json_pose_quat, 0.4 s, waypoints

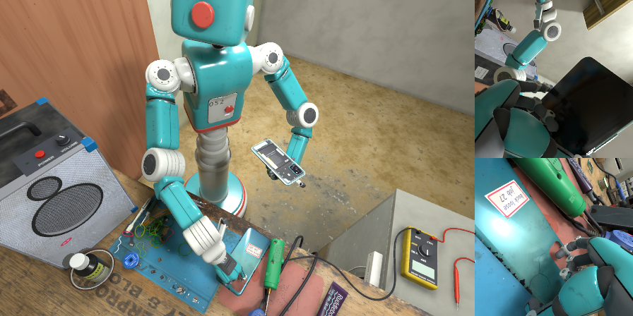R 505 -150 9, 0 -7 -100, 85 52 -4, 33, tips 10 2 75, 10 60 76, 4 29 49, -6 26 43, -14 25 39. L 328 83 99, 7 -1 100, -14 99 2, 49, tips 10 10 79, 14 -72 81, 4 -25 69, -7 -25 69, -17 -62 71. Camera 601 -220 651, -50 29 -81, 41 91 7
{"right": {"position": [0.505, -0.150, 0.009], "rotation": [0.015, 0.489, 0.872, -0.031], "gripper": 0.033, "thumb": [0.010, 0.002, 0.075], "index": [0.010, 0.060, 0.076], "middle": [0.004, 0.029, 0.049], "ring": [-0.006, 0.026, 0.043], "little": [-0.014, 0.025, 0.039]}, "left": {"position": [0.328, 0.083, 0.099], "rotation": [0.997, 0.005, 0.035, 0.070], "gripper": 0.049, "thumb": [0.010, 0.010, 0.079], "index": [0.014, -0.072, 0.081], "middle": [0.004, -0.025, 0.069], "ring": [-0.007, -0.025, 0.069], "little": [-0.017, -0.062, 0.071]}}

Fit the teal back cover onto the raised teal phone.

{"right": {"position": [0.505, -0.150, 0.005], "gripper": 0.034, "thumb": [0.010, 0.000, 0.074], "index": [0.010, 0.061, 0.074], "ring": [-0.006, 0.027, 0.044], "little": [-0.014, 0.026, 0.039]}, "left": {"gripper": 0.034, "thumb": [0.010, 0.008, 0.079], "index": [0.014, -0.068, 0.082], "ring": [-0.006, -0.026, 0.069], "little": [-0.017, -0.062, 0.070]}}
